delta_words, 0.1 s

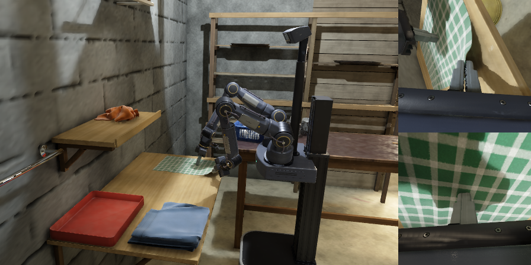R 3 755 1924, -32 95 0, 1 0 -100, 0. L 106 732 1751, -42 57 71, 29 82 -49, 2. Base. Camera 770, 1 27 96, 100 -2 0

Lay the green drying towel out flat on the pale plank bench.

R right 1 down 4 tipaway 0 L right 0 tipaway 0 open 3 B500500500
